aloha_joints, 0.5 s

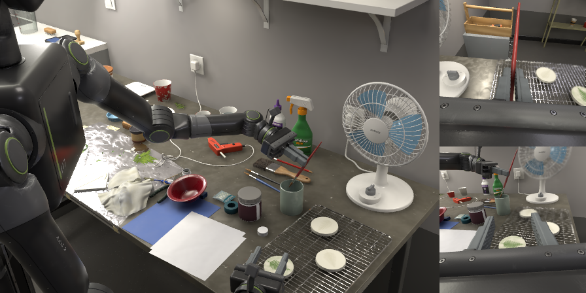R joints 15 3 67 97 -63 81, 568 -50 156, 43 90 -1, 90 -43 0, 55. L joints 31 27 51 99 -55 95, 707 298 196, 68 -68 -29, -71 -71 0, 6. Torso joints 804. Camera 462 -904 945, 0 87 -50, 100 -3 -5
[0.540, 0.478, 0.888, 1.725, -0.959, 1.665, 0.06, 0.259, 0.053, 1.177, 1.698, -1.091, 1.411, 0.50, 0.804]

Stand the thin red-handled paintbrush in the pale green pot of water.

[0.602, 0.438, 0.563, 1.858, -0.994, 1.348, 0.04, 0.259, 0.053, 1.178, 1.698, -1.091, 1.411, 0.50, 0.804]
